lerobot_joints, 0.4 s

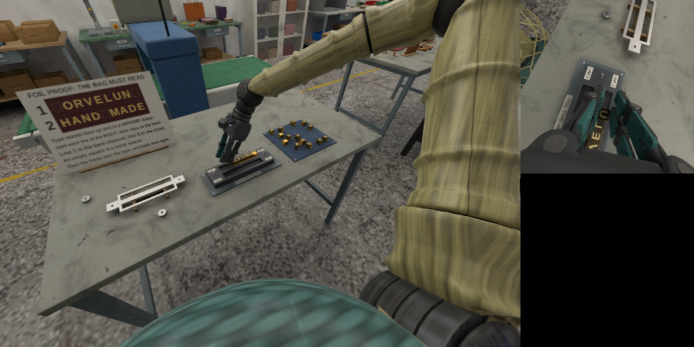R joints 134 37 36 111 -29 -45 -74, 673 -102 82, -10 49 -87, 98 21 0, 19. Torso joints 512. Base. Camera 125 -30 542, 65 -25 -72, -36 -93 0
{"j1.pos": 133.8, "j2.pos": 36.5, "j3.pos": 36.2, "j4.pos": 110.9, "j5.pos": -28.5, "j6.pos": -45.0, "j7.pos": -73.8, "grip.pos": 17, "t1.pos": 511.7, "forward.pos": 0.0, "left.pos": 0.0, "turn_left.pos": 0.0}

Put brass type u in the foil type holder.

{"j1.pos": 133.0, "j2.pos": 36.4, "j3.pos": 35.9, "j4.pos": 111.0, "j5.pos": -28.9, "j6.pos": -44.1, "j7.pos": -74.1, "grip.pos": 0, "t1.pos": 511.7, "forward.pos": 0.0, "left.pos": 0.0, "turn_left.pos": 0.0}
